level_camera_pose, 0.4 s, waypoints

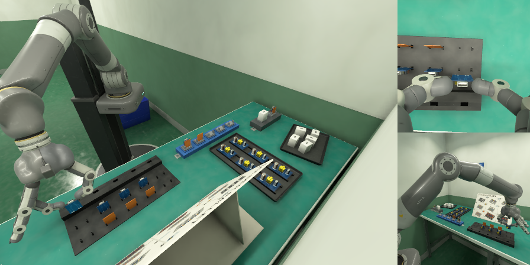R -353 453 277, 19 95 -26, -75 -3 -66, 24, tips 0 -27 158, 30 111 168, 0 21 160, -30 111 168. Base. Camera 564, 0 61 80, 100 0 0
R412613319519595474425497434024t500500500i500500500m500500500r500500500 B500500500

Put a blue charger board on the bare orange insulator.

R430608338516595475425495435009t500503498i500500499m500494497r500500499
